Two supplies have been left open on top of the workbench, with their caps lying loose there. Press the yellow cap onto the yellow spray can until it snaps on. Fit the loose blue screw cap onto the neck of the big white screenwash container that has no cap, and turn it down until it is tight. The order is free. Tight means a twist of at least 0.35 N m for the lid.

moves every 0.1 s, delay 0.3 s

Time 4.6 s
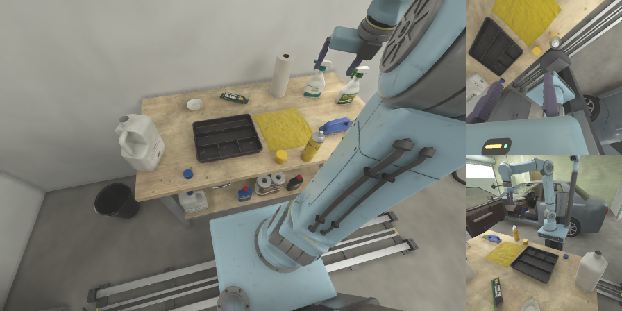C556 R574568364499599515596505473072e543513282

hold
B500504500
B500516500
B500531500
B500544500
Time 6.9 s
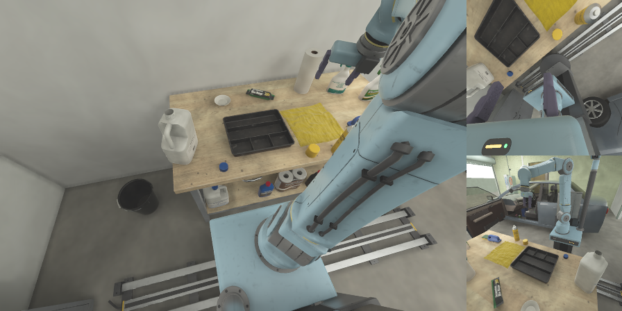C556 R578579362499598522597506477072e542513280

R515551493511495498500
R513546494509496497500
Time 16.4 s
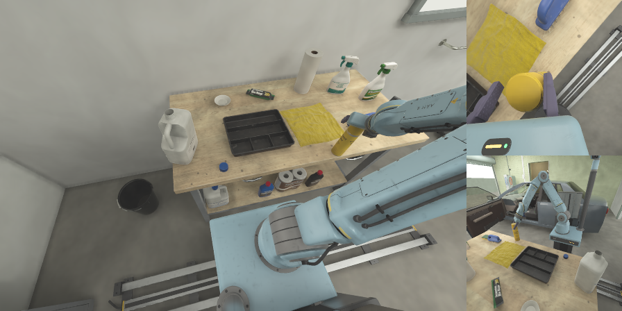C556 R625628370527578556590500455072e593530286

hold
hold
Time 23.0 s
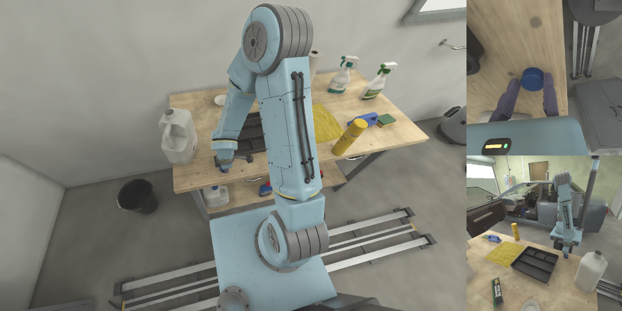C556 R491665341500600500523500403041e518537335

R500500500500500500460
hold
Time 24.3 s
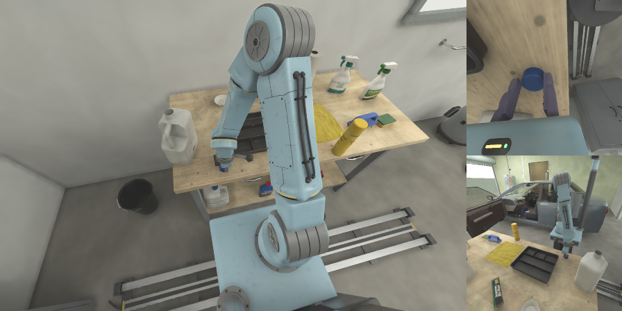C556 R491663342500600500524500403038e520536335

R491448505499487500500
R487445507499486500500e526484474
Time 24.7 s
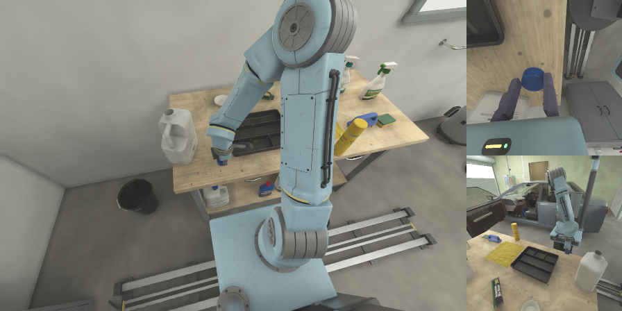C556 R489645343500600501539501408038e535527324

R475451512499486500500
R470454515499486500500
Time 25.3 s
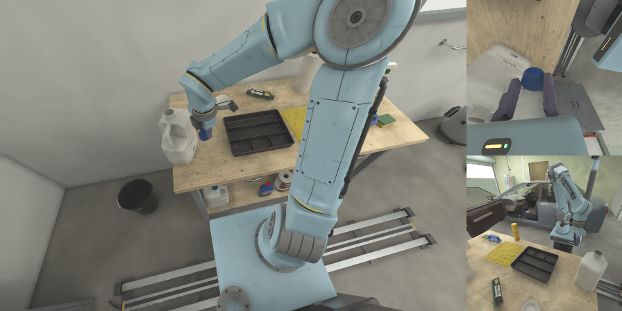C556 R476614348500600500565500424038e540522316

R463488518500489500500
R468493515500491500500
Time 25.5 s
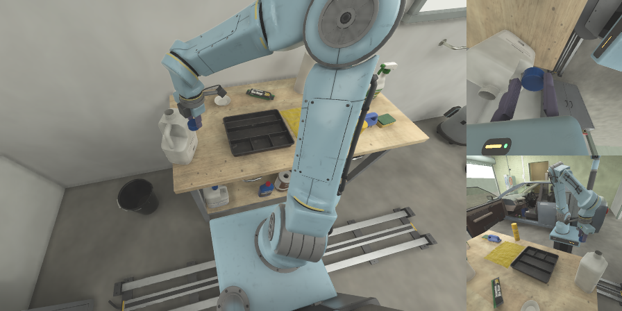C556 R466604353500600500574500433038e534526323

R475498512501494500500
R483499508501496500500
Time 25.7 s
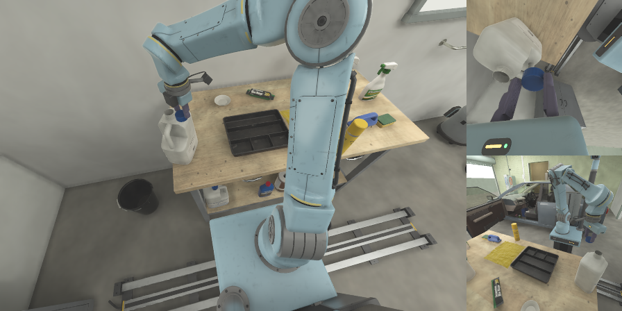C556 R459600357500600500579500439038e531527325

R490500506500497500500
R495500503
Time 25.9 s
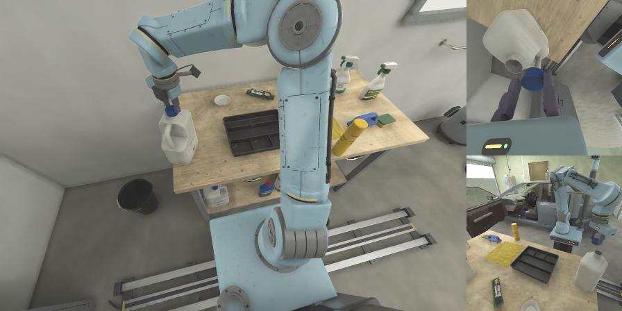C556 R450599360500600500584500445038e524532331

hold
hold
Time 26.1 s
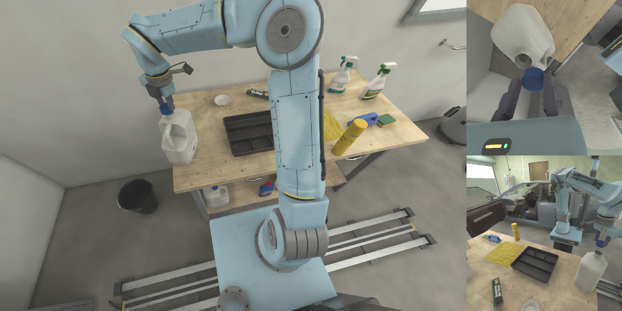C556 R448598362500600500585500447038e523533332

hold
hold
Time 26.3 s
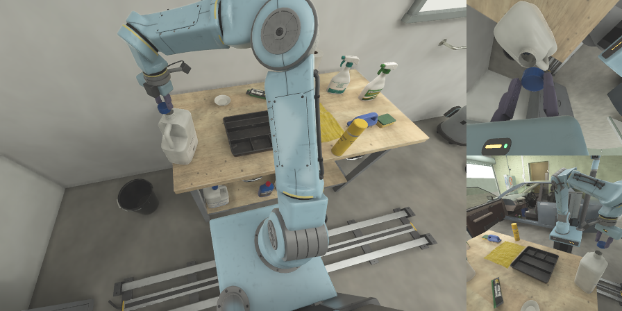C556 R446598362500600500586500448038e521534333

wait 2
R500501505
R501503511
R501506512
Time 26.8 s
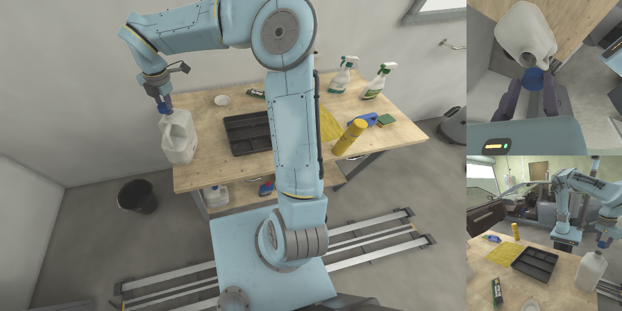C556 R446598362500600500586500448038e521534333

R500508509
R500509505
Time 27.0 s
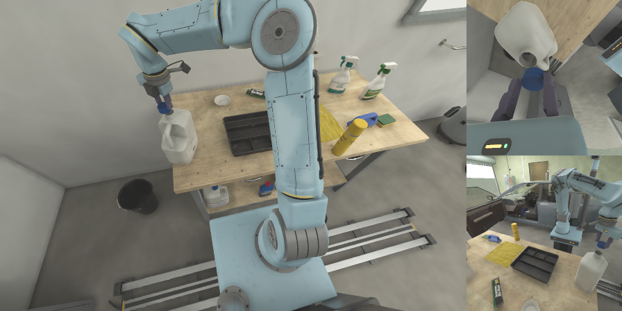C556 R446599363500600500586500448038e521534333

R500508502
hold
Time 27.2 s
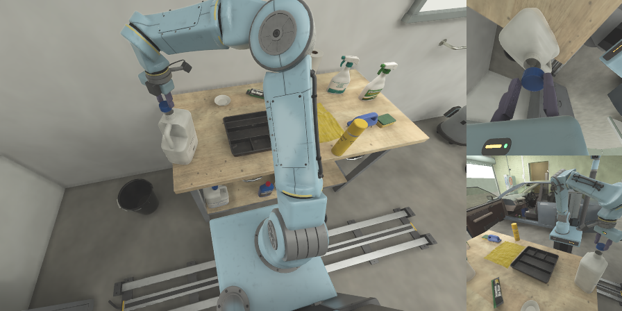C556 R447600366500600500586500448038e521535335

R500501500
hold
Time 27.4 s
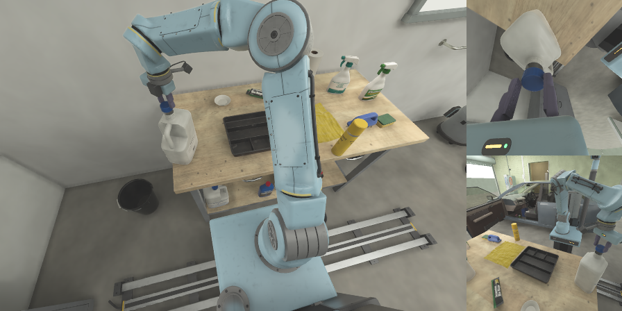C556 R447602367500600500586500448038e521536336

hold
hold
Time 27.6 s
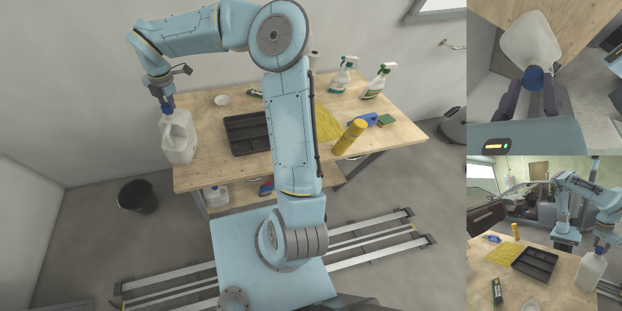C556 R447603367500600500586500448038e521537336

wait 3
R500502500
R500503500
R500505500
R500506500
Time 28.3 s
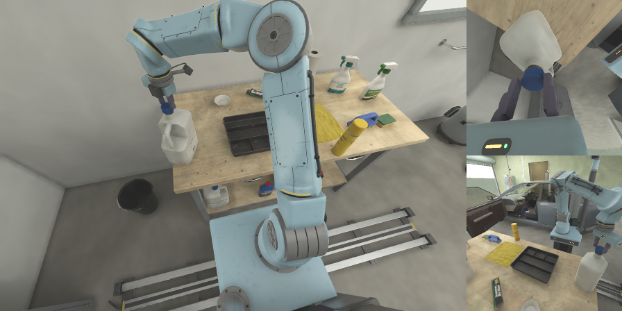C556 R447603367500600500586500448038e521537336

R500506501
R500505500
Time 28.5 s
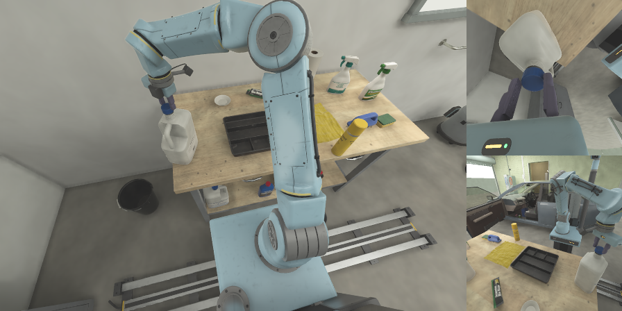C556 R447604367500600500586500448038e521537337

R500505500
R500506500e502504505
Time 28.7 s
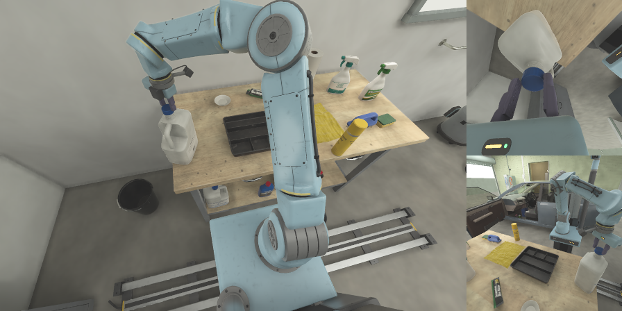C556 R447605367500600500586500448038e521537337

R500506500
R500506500
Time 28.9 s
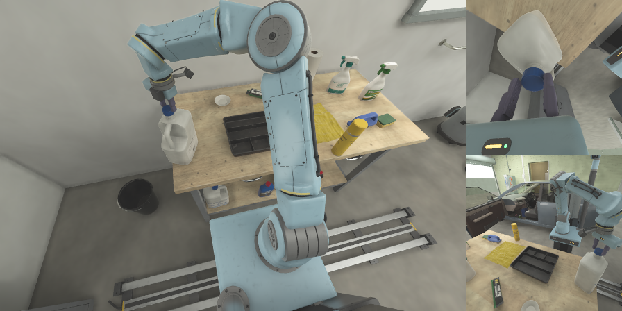C556 R447606367500600500586500448038e520538337

R500505500
R500505499
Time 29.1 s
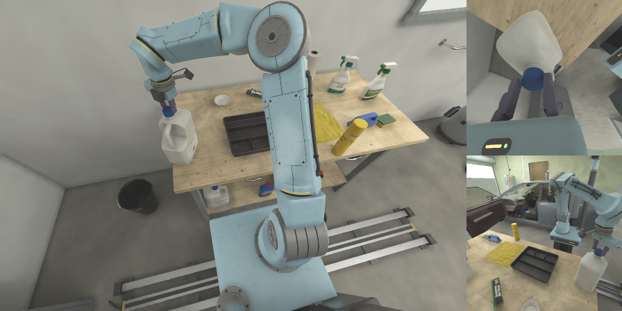C556 R447608368500600500586500448038e521539339

R500507499
R500500500
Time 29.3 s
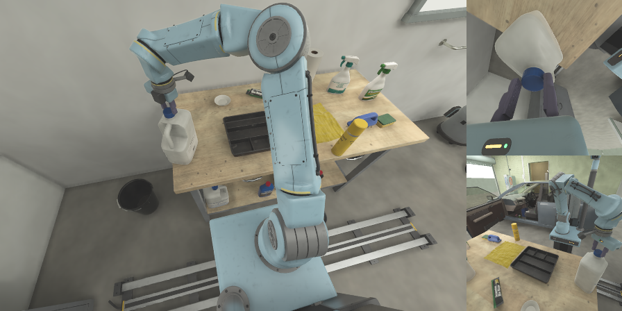C556 R447609368500600500586500448038e521539339

hold
hold
